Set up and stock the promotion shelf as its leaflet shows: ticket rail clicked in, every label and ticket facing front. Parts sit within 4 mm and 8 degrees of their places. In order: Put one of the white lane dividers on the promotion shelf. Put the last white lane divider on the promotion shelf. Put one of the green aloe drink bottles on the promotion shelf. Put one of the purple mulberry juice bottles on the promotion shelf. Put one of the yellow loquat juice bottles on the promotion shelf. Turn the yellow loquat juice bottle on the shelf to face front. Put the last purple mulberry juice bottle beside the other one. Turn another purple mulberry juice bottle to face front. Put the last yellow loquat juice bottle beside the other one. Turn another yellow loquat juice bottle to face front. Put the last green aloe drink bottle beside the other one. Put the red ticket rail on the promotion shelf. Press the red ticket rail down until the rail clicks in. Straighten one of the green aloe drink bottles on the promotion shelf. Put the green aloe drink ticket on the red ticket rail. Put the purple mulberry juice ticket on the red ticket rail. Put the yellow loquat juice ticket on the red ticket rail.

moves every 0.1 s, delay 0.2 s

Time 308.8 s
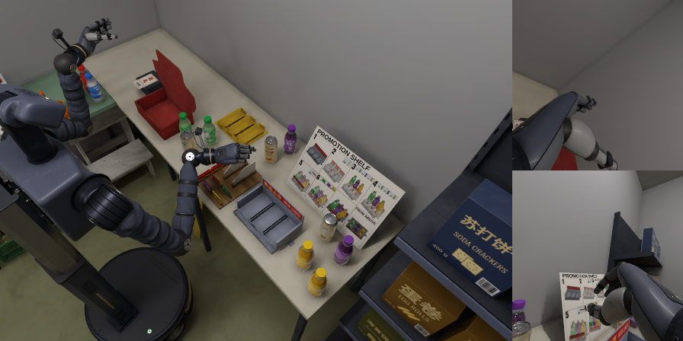C552 R492758470577552536563432464009t515529625i515564625m506544574r490540566l478539560e428786390 L361683559588495547547501412096t515512623i521394624m504394625r487393622l472396602e314765512

R486519505520508516500e494500512
R486517505517507514500e495500510
R487515504514507512500e496500509
R489512503512507510500e496499508
R491510502510506508500e497499507
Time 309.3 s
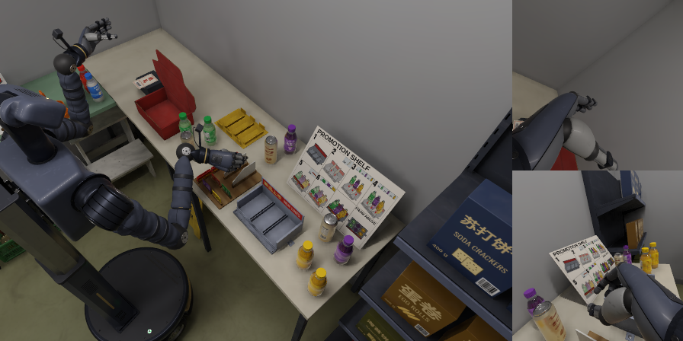C552 R484770474566556550571476434009t515529625i515564625m506544574r490540566l478539560e425787396 L361683559588495547547501412096t515512623i521394624m504394625r487393622l472396602e314765512

R492508502507505507500e498500506
R493505501505504505500e499500505
R496503501503502503500e499499502
hold
R500501499500500501500
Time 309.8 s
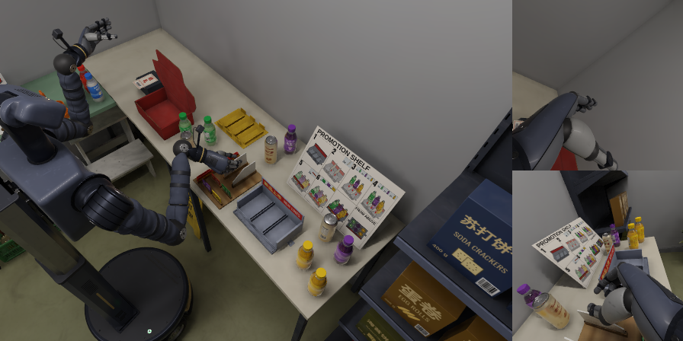C552 R478775475563557553565498424009t515529625i515564625m506544574r490540566l478539560e423787399 L361683559588495547547501412096t515512623i521394624m504394625r487393622l472396602e314765512

R500500499
hold
hold
hold
R501507500
R501516500
